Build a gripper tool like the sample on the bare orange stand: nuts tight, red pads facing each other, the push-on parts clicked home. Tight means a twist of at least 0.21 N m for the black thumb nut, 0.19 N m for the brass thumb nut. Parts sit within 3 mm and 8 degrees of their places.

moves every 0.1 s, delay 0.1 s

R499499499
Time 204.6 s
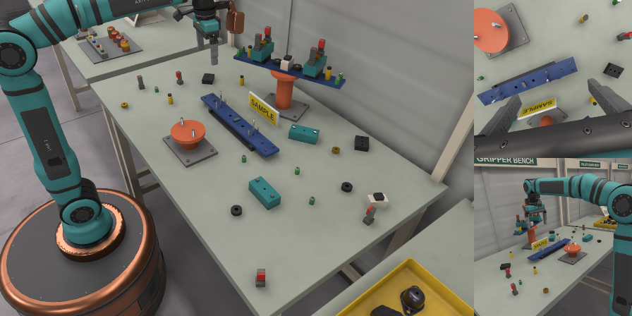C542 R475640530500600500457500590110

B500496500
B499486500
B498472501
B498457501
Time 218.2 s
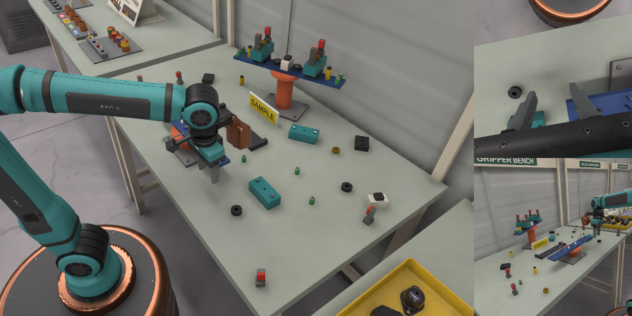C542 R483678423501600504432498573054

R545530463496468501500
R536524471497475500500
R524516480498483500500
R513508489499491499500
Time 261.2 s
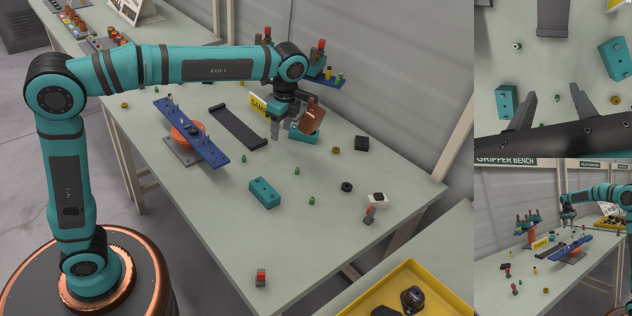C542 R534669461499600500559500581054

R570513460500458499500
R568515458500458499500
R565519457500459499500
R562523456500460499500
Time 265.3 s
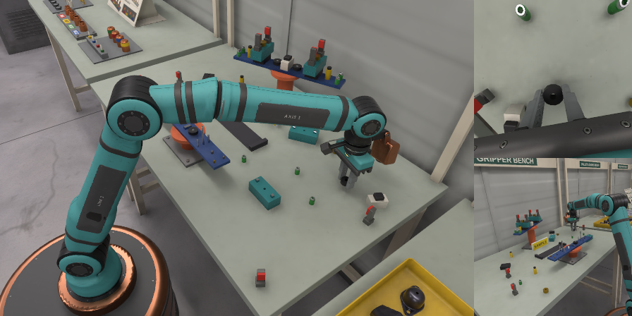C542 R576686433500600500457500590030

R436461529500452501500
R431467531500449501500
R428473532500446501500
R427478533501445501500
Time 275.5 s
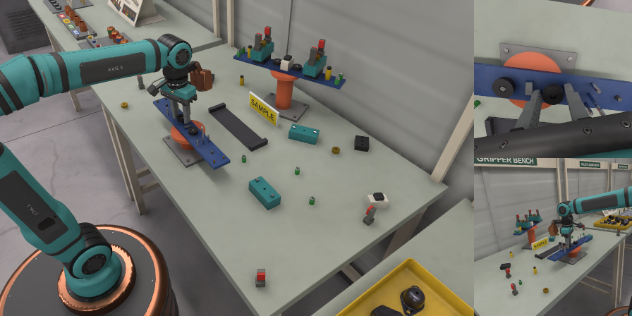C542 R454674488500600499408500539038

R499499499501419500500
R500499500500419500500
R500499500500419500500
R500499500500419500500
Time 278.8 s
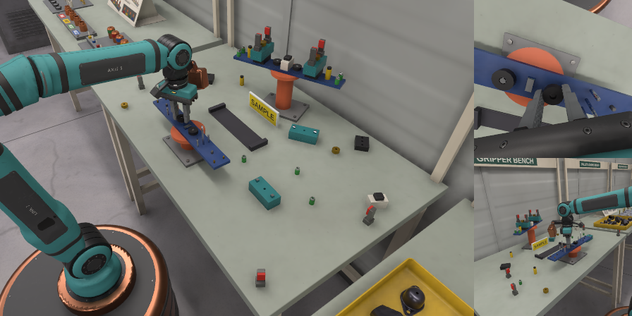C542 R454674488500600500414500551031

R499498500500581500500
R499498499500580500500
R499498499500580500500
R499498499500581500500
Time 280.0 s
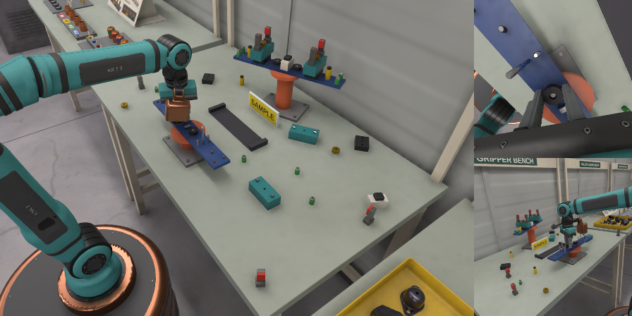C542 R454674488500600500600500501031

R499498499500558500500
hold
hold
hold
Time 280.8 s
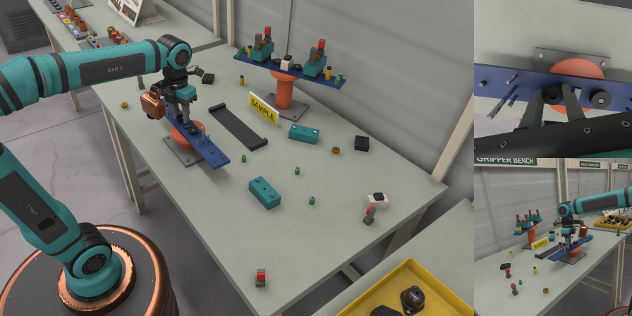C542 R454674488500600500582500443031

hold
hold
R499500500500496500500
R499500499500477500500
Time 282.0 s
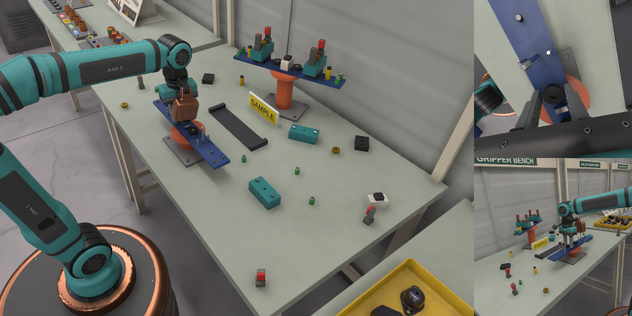C542 R454674488500600500579500561038

R499499499500420500500
R499499499501420500500
R499499499501419500500
R499499499501419500500
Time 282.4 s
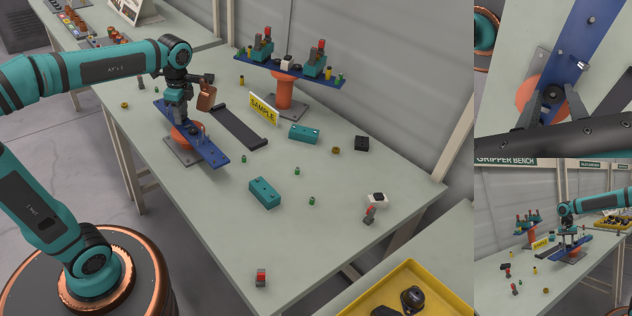C542 R454674488500600500509500600038

R499499500501419500500
R499499500500419500500
R499499500500419500500
R500499499500419500500
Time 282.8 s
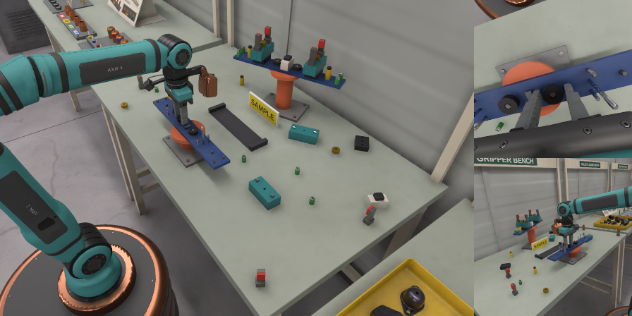C542 R454674488500600500440500580038

R500499499501419500500
R500499499501420500500
R499499499501420500500
R499499499500420500500
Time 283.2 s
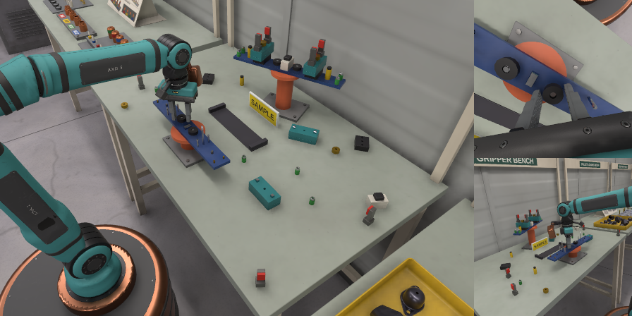C542 R454674488500600500400500509038

R499499499500419500500
R499499500500419500500
R499499500500419500500
R499499500500419500500
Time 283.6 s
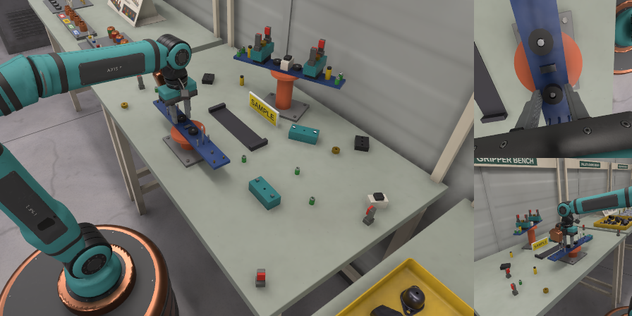C542 R454674488500600500434500425038

R500499499500419500500
R500499499500419500500
R500499499499423500500
R499499500499442500500
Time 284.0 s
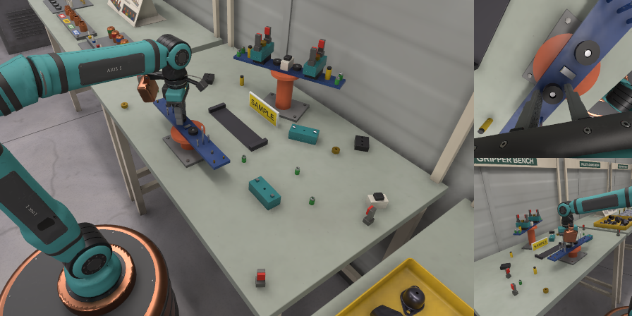C542 R454674488500600501501501400038

hold
hold
R499499499500495500462
hold
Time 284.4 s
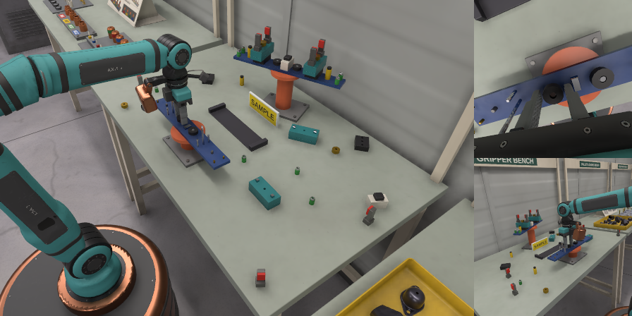C542 R454674488500600500548500412038

hold
hold
R499499499500504500500
R499499499500523500500
R499499499500546500500
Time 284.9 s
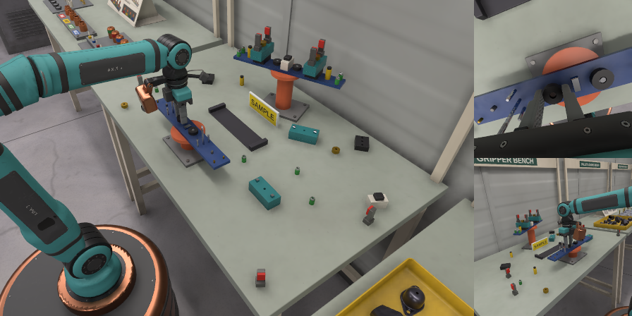C542 R454674488500600500546500411030

R499499499500565500500
R499499499500575500500
R499499499500579500500
R499499499500580500500
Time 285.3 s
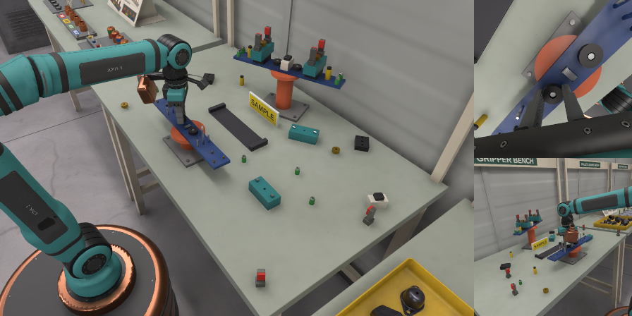C542 R454674488500600500488500401030

R499499499500581500500
R499499499500581500500
R499498499500581500500
R499498499500581500500
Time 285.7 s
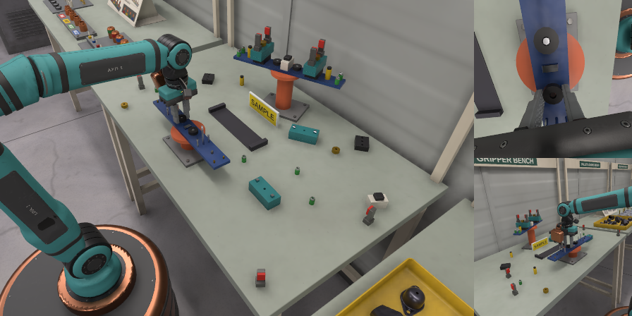C542 R454674488500600500413500451030

R499498499500581500500
R499498499500581500500
R499498499500581500500
R499498499500581500500
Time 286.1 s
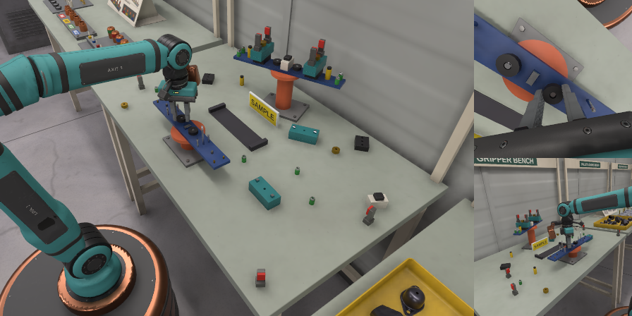C542 R454674488500600500402500522030

R499498499500581500500
R499498499500581500500
R499498499500581500500
R499498499500581500500
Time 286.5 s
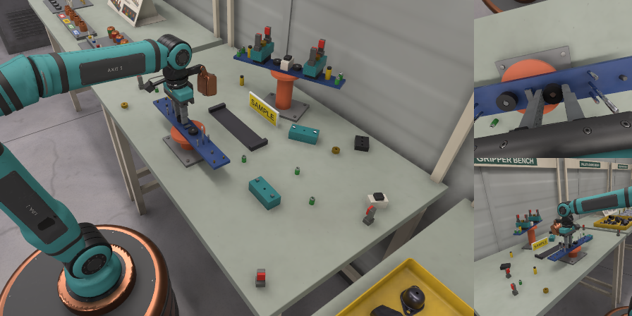C542 R454674488500600500450500587030

R499498499500581500500
R499498499500581500500
R499498499500581500500
R499498499500580500500
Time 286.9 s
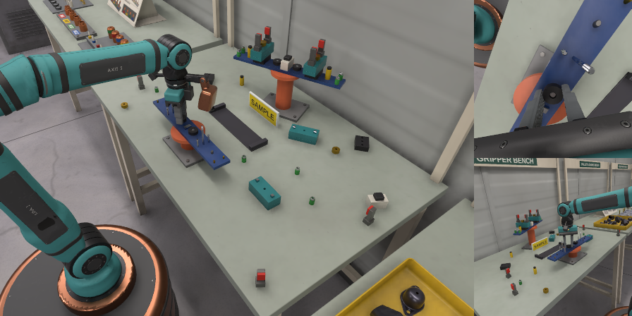C542 R454674488500600500531500595030

R499498499500580500500
R499498499500581500500
R499498499500581500500
R499498499500581500500
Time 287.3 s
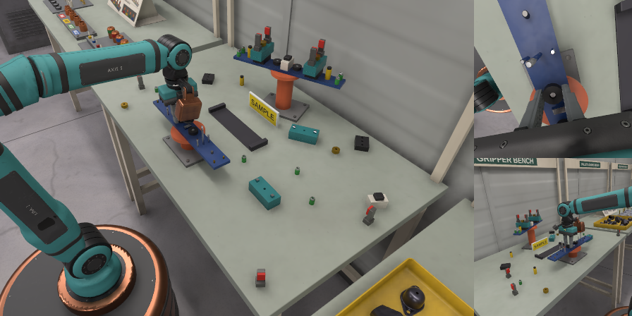C542 R454674488500600500595500531030

R499498499500581500500
R499498499500577500500
R499497499500558500500
R499497499500535500500
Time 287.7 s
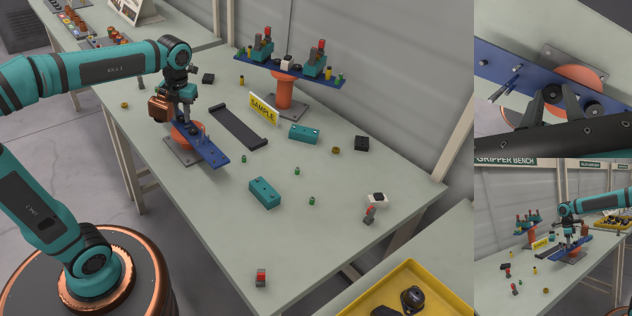C542 R454674488500600500592500462030

hold
hold
hold
hold
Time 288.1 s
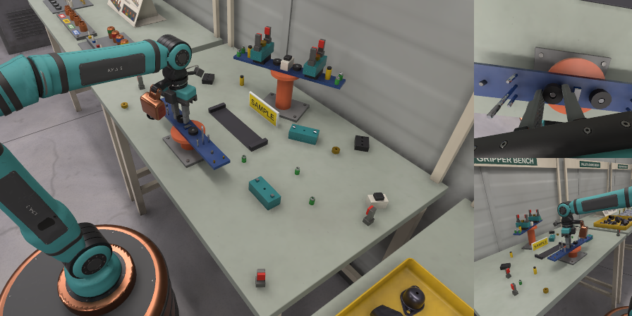C542 R454674488500600500582500443030

R499497499500500500510
R499497499500500500508
hold
hold
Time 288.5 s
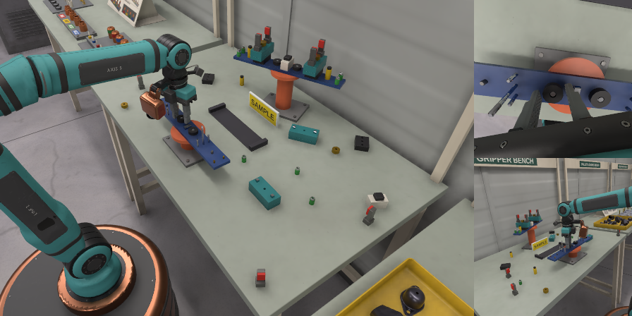C542 R454674488500600500582500443038

R500500500500496500500
R500500500500477500500
R499500500500454500500
R499499500500435500500
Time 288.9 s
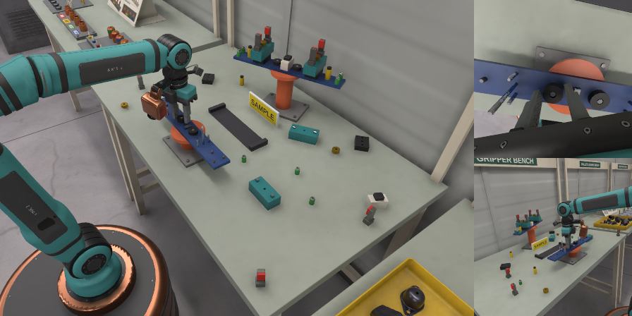C542 R454674488500600500590500457038

R499499499500425500500
R499499499500421500500
R499499499500420500500
R499499499500419499500
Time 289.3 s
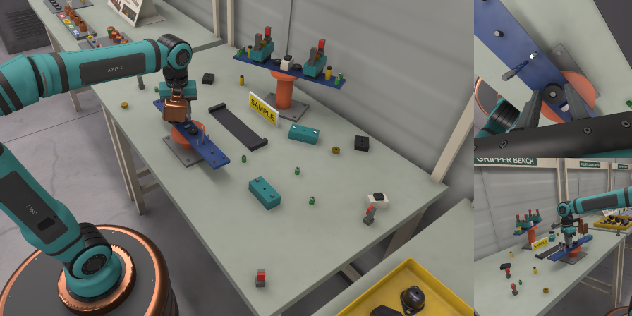C542 R454674488500600500597500523038

R499499500500419499500
R499499499500419499500
R499499500500419500500
R499499499500419500500
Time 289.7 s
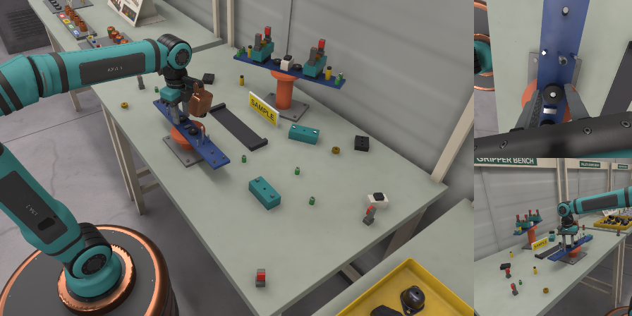C542 R454674488500600500548500588038

R499499499500419500500
R499499499501419500500
R499499499501420500500
R500499500501420500500
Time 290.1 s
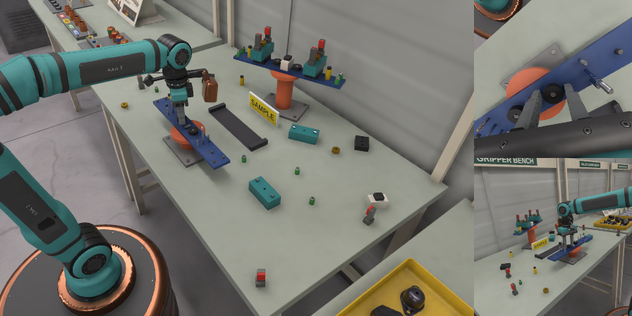C542 R454674488500600500457500590038

R500499500500420500500
R500499500500419500500
R499499499500419500500
R499499499500419500500
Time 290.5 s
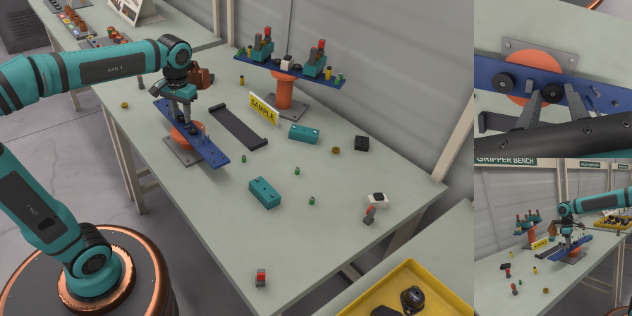C542 R454674488500600500408500539038

R499499499500419500500
R499499499500419500500
R499499499500419501500
R499499499500419501500
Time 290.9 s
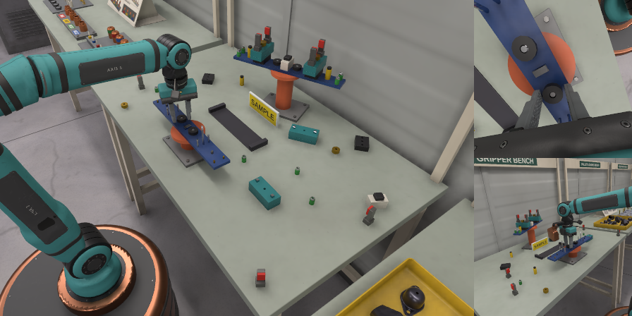C542 R454674488500600500409500458038

R500499500500419501500
R500499500500419500500
R500499500500420500500
R499499499500420500500
